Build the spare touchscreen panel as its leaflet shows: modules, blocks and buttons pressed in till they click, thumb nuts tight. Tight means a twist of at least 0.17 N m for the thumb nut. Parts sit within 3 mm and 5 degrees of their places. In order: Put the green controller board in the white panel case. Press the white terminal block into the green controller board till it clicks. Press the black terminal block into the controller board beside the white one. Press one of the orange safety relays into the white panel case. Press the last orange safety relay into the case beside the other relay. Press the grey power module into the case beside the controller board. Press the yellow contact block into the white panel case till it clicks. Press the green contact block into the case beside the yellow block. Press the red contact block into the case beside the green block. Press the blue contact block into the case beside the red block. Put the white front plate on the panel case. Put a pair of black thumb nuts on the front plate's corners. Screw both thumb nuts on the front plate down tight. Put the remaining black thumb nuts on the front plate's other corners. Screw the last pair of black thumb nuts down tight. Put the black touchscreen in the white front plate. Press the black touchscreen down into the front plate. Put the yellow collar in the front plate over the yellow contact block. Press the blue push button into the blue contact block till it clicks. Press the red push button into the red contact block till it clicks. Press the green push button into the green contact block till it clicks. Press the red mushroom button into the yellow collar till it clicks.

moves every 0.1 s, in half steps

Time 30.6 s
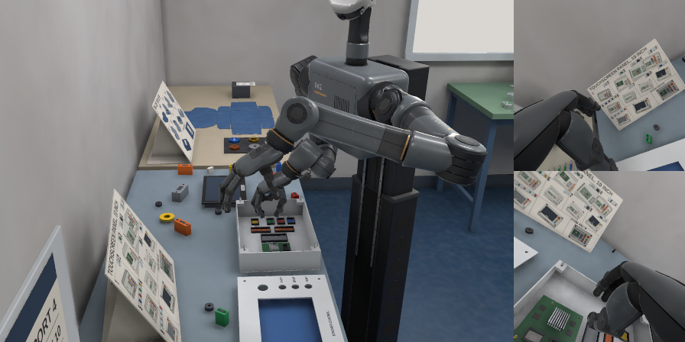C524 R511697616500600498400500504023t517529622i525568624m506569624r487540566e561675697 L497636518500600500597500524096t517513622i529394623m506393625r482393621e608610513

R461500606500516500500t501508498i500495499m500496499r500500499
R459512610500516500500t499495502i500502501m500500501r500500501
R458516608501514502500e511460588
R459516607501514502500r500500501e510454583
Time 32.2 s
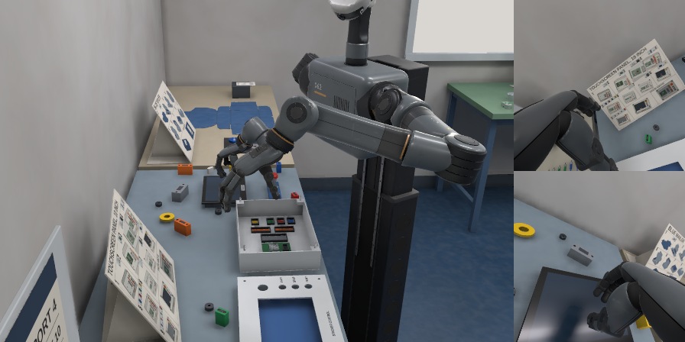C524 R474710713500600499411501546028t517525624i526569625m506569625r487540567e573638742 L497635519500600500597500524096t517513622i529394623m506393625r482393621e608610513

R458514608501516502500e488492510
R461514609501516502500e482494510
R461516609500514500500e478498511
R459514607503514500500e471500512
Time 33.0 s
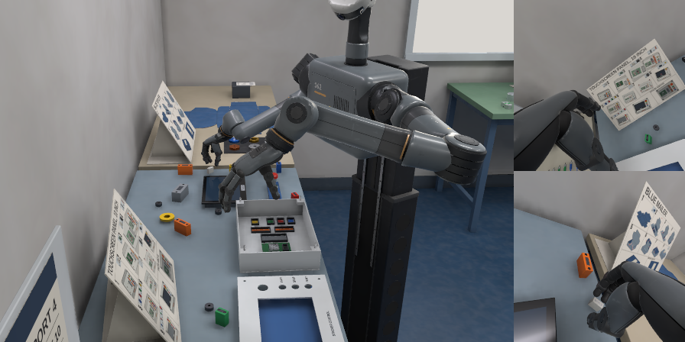C524 R456717760500600499423500564028t517525624i526569625m506569625r487540567e560636747 L497635519500600500597500524096t517513622i529394623m506393625r482393621e608610513

R478508561500508500500
R489504530
R498500507503502500500
hold
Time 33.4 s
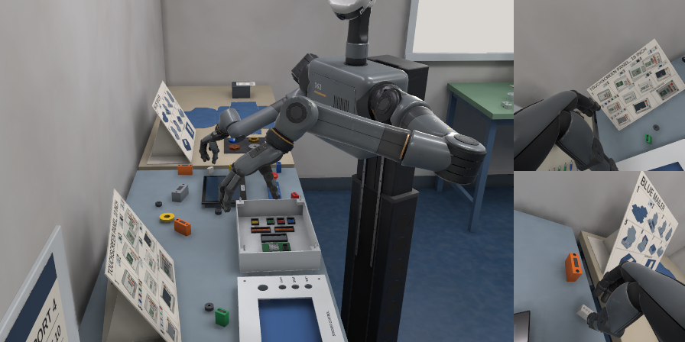C524 R454718766500600500426500567028t517525624i526569625m506569625r487540567e557637748 L497635519500600500597500524096t517513622i529394623m506393625r482393621e608610513

hold
R500514500
R500528500
R500534500
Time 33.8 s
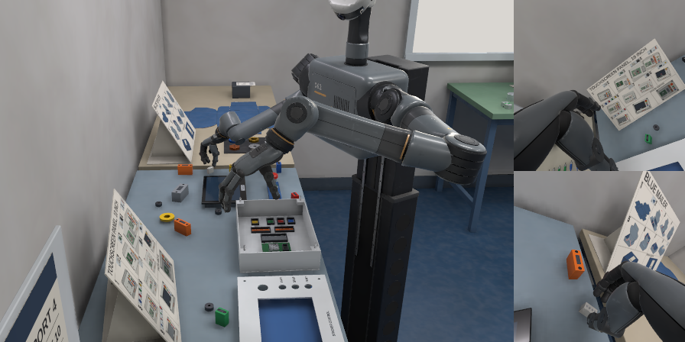C524 R454722766500600500426500567028t517525624i526569625m506569625r487540567e556639747 L497635519500600500597500524096t517513622i529394623m506393625r482393621e608610513

R500534500t500503500i500496500m500497500
R499526498t500505500i499494500m500495500
R500516497t500505500m500495500
R502508499t500504500i499494500m500495500
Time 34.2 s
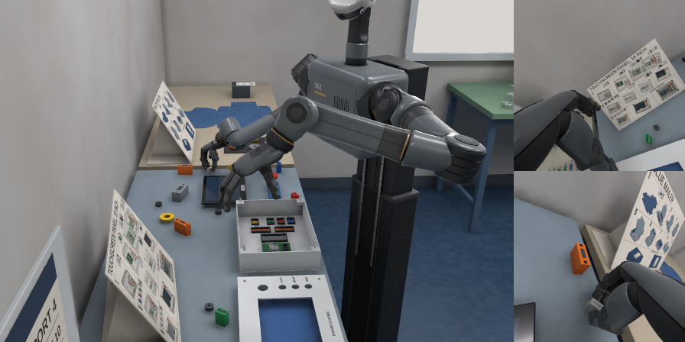C524 R454727765500600500425500567018t517529624i525564625m506564625r487540567e555643745 L497635519500600500597500524096t517513622i529394623m506393625r482393621e608610513

Rt500504500i499494500m500495500
Rt500504500i499494500m500495500
Rt500504500m500495500
Rt500502500
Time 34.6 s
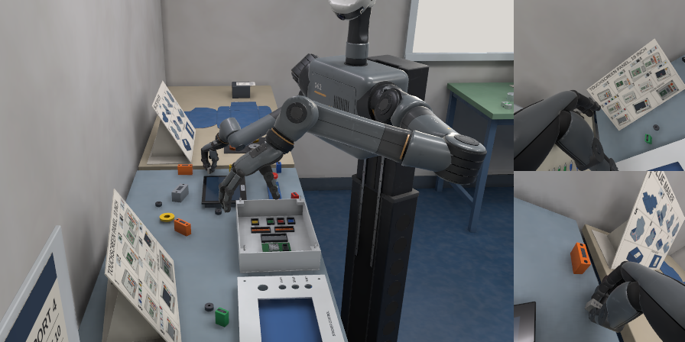C524 R454727765500600500425500567009t517532624i525558625m506559625r487540567e555643745 L497635519500600500597500524096t517513622i529394623m506393625r482393621e608610513

Rt501512496i499493497m500495497r500500499
R500492500t503523491i499487495m500490495r500500497e500490506
R500484500t503525489i499487494m500490494e502484509
R500476500t503523491i499486495m500489495r500500497
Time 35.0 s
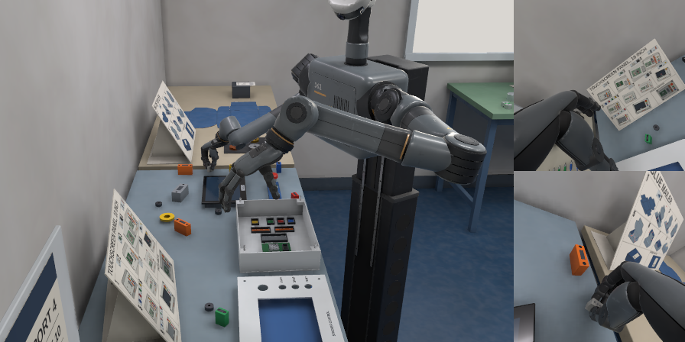C524 R454724765500600500425500567006t517535623i524557625m506558624r487541564e555641746 L497635519500600500597500524096t517513622i529394623m506393625r482393621e608610513

R501472502m500490495r500500497
R500482500r500500497
Rt503521492i499487495r500500497
Rt502520493i499488495m500491496r500500497
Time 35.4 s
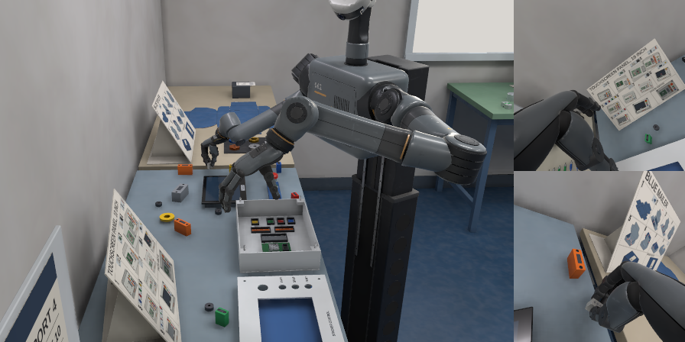C524 R454721765500600500426500567006t517535623i524557625m506558624r487541560e556639747 L497635519500600500597500524096t517513622i529394623m506393625r482393621e608610513

Rt502518494i499489496m500492497
R500496500500496500500t502517494r500501497
R501472502500486500500i499490496
R502444499501476502500t502516495m500493497
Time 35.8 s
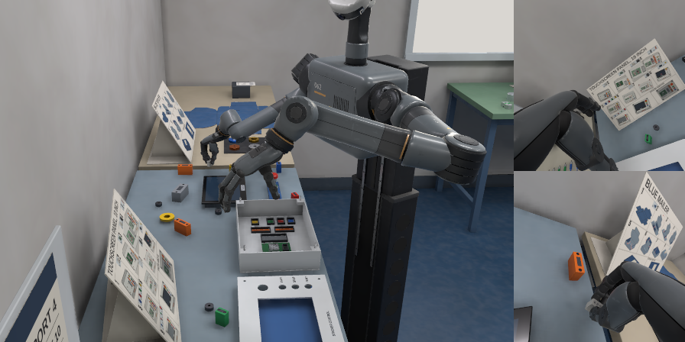C524 R454717766500600500421500561006t517534623i524557625m506558624r487542557e556636748 L497635519500600500597500524096t517513622i529394623m506393625r482393621e608610513

R504418489500462500500t502515495r500501499e523426525
R507402471500450500500i499491497e534434516
R512424433500444500500e543472498
R516458401500442500500e542508485
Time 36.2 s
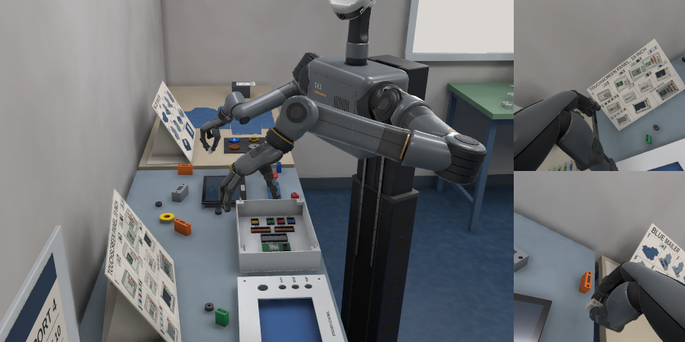C524 R456700755500600500404500527007t517534623i524557625m506558624r486542556e564625751 L497635519500600500597500524096t517513622i529394623m506393625r482393621e608610513

R517484387500444500500e536532478
R519496382500444500500e528542474
R519500380498444501500e521548472
R521502378497444500500e511554470
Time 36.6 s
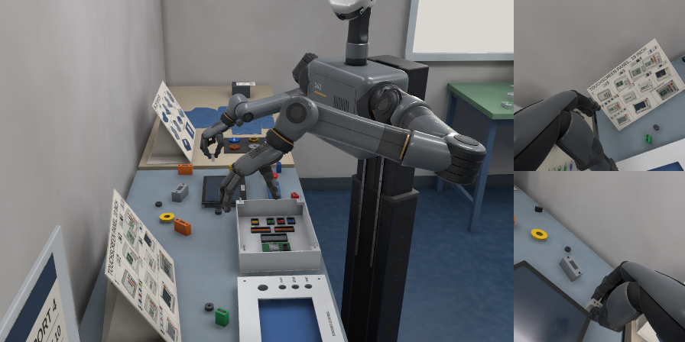C524 R460699729499600500401499484007t517534623i524557625m506558624r486542556e571633745 L497635519500600500597500524096t517513622i529394623m506393625r482393621e608610513

R519502377499442498500e499536483
R518502378499442498500
R518502378499444498500
R519502377499444498500
